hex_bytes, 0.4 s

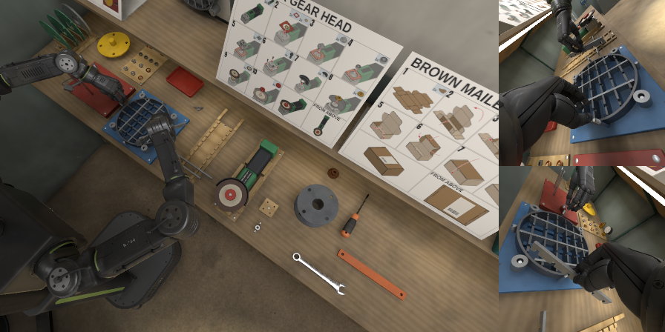R -315 906 474, -2 100 3, -37 -4 93, 0, tips 13 33 104, 20 43 106, 5 44 105, -8 35 47, -18 35 43. L -505 910 609, 9 100 -1, -96 9 28, 14, tips 13 -26 105, 20 -53 106, 5 -53 105, -8 -34 55, -18 -33 50. Base. Camera 1013, 2 94 34, 100 -2 0

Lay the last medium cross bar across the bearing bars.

8EB9C48A67DB839483FFF800800800800800800800800800800800800800800800717A297B679D7E0507D34800800800800800800800800800800800800800800800800800800
